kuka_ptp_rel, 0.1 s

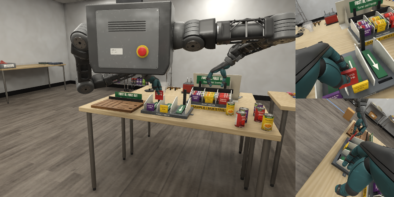R joints 50 98 -63 113 -53 64 102, 373 -398 236, 0 0 -100, 14 99 0, 49, tips 15 15 124, 21 79 126, 4 79 125, -13 79 122. L joints 32 26 -60 119 18 -73 67, 441 -46 156, -4 -35 -94, -99 16 -2, 1, tips 15 -39 124, 24 -55 126, 6 -56 126, -10 -42 56. Torso joints 397. Base. Camera -834 -244 431, 95 21 -24, 21 -98 0

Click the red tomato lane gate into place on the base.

R: GRIP(48.6)
L: PTP_REL {A1 0.61, A2 -3.85, A3 -1.25, A4 -2.08, A5 -2.07, A6 -1.49, A7 0.96}
L: GRIP(0.0)
